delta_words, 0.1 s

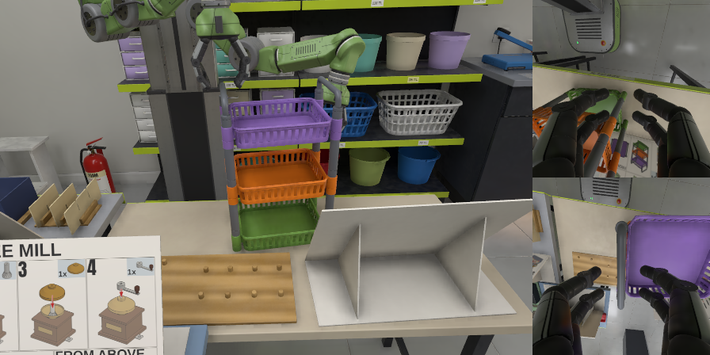R -105 192 780, 0 100 -7, 98 1 18, 54, tips 19 -35 147, 18 35 147, -18 35 147, -18 -35 147. L 165 405 989, -24 96 -11, 97 25 5, 33, tips 18 25 147, 18 -25 146, -18 -25 147, -18 25 147. Base. Camera 613, -1 50 87, 100 3 0

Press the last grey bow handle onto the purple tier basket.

R up 36 away 9 tipaway 0 open 5t500498500i500503500m500503500r500497500 L right 0 tipaway 0t500500500i500500500m500500500r500500500 B500500500
